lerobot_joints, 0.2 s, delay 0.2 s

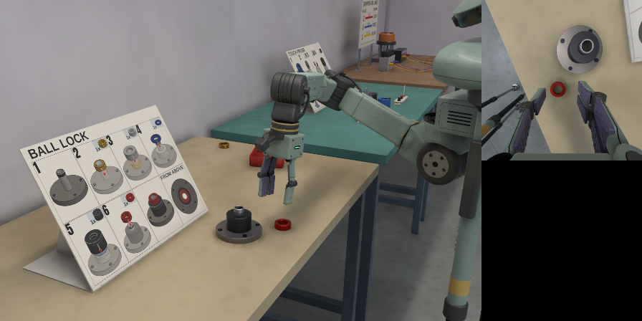R joints 4 110 -72 111 -69 94 24, 465 373 953, 3 9 -100, 100 -4 3, 56. Torso joints 580. Base. Camera -257 1260 1423, 65 -69 -32, -73 -69 0
{"j1.pos": 4.0, "j2.pos": 109.6, "j3.pos": -72.1, "j4.pos": 111.4, "j5.pos": -68.7, "j6.pos": 94.1, "j7.pos": 24.3, "grip.pos": 47, "t1.pos": 580.3, "forward.pos": 0.0, "left.pos": 0.0, "turn_left.pos": 0.0}

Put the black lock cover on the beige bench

{"j1.pos": 6.8, "j2.pos": 110.0, "j3.pos": -71.5, "j4.pos": 115.2, "j5.pos": -77.2, "j6.pos": 84.6, "j7.pos": 37.2, "grip.pos": 64, "t1.pos": 580.3, "forward.pos": 0.0, "left.pos": 0.0, "turn_left.pos": 0.0}
